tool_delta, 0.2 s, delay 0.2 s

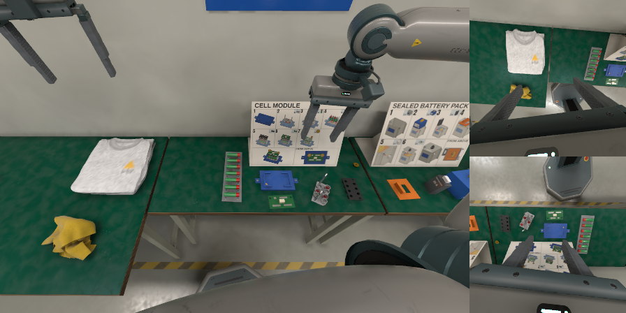R 244 382 371, 0 100 -1, -99 0 13, 72. L -379 232 436, 0 100 0, 98 0 22, 128. Base. Camera 1533, 0 79 61, 100 0 0

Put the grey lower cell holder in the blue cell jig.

R498433613500499520500 L500500500 B500500500
